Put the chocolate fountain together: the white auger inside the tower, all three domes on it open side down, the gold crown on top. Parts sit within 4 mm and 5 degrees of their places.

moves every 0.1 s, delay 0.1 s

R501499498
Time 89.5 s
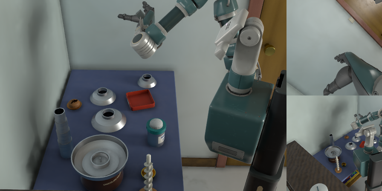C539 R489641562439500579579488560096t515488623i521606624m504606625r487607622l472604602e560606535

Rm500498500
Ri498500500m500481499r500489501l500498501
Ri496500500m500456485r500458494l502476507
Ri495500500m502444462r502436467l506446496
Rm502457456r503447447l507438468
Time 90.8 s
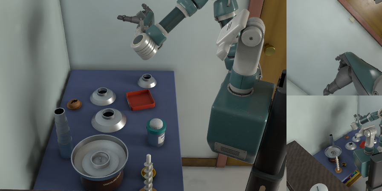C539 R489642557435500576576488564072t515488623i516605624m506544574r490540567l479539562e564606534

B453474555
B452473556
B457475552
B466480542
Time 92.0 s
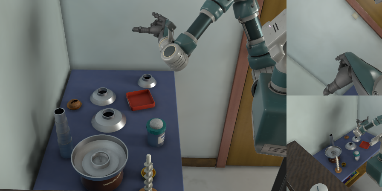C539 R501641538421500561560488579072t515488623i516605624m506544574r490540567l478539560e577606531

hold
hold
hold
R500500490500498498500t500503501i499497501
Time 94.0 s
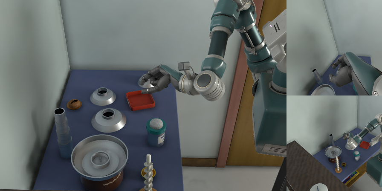C539 R500666465419559496482482597005t516532623i516561624m506544573r490540565l479539559e567607510

R516531464498486488500m500500501e477517500
R514529468498486488500e472521505
R511528471498486487500e468527507
R509526473498487488500e465533507
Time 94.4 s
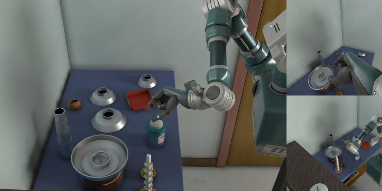C539 R506678452432571481463489592017t515525624i515569625m506544574r490540566l479539560e560613509

R507526475498489490500e464538505
R503527476498491492500e469536498
R501527478499493494500e474534494
R498521483499495496500e480530496
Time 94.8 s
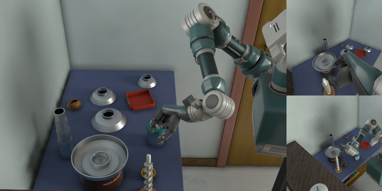C539 R508692440448580469447498585017t515524624i515569625m506544574r490540566l479539560e543631510

R497514490500496497500e487520500
R498507496
hold
R501500500
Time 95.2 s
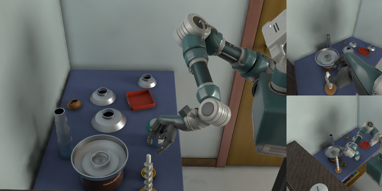C539 R508696437451581468444500583017t515524624i515569625m506544574r490540566l479539560e539637509

hold
hold
hold
R499506498
R496512496499500500500e492514499
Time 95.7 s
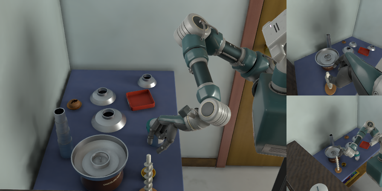C539 R507696437451581468444500583017t515524624i515569625m506544574r490540566l479539560e539637509

R495514495e489520499
R495513495e491519498
R496511495e492517498
R496509495e493516498
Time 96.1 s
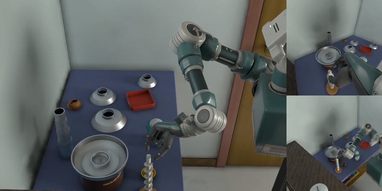C539 R505703435451581467444500583017t515524624i515569625m506544574r490540566l479539560e535645508

R496508496e494514498
R497508497e494515500
hold
R500501499
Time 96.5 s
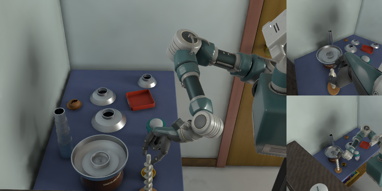C539 R503706434451581467444501583017t515524624i515569625m506544574r490540566l479539560e533650507

hold
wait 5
R502499499
hold
hold
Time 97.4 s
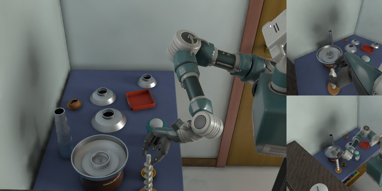C539 R503705433451581467444500583017t515525624i515569625m506544574r490540566l479539560e533650507

R501500500
Rt501502500i500498500
R501500499t501505500i500496500
R502500498501499500500i500496500
Rt500504500i500496500
Rt500503500i500496500
Rt499503500i500496500
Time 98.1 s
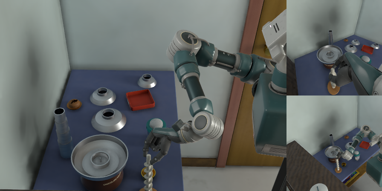C539 R503706433452581467443500582010t515529624i515565625m506544574r490540566l479539560e533650506

Rt499503500i500495500
Rt500503500i501495500
Rt500503500i500495500
Rt500504500
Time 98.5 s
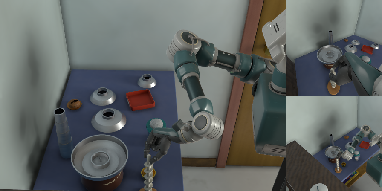C539 R503706433452581467443500582005t515532624i516560626m506544574r490540566l479539560e533650506

Rt500503499i500496499l500500499
Rt501507498i501493497m500500498r500500498l500500498
Rt501510496i502489495m500500497r500500497l501500497
Ri502490496
